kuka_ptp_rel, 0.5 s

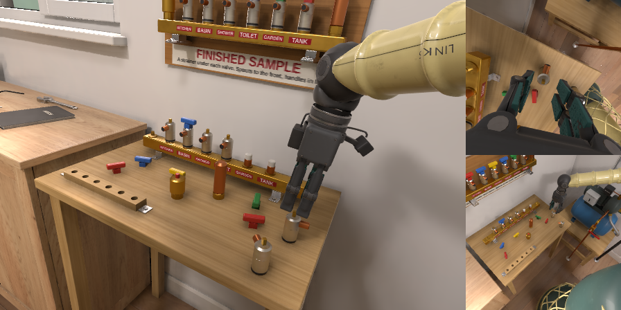R joints 108 46 64 108 105 71 -57, 705 -174 861, -5 11 -99, -92 -40 0, 46. Torso joints 560. Camera 283 -379 1131, 68 61 -40, 70 -71 9

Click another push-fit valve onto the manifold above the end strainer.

PTP_REL {A1 -2.53, A2 -0.60, A3 -1.54, A4 -0.37, A5 -2.38, A6 -2.94, A7 0.30}
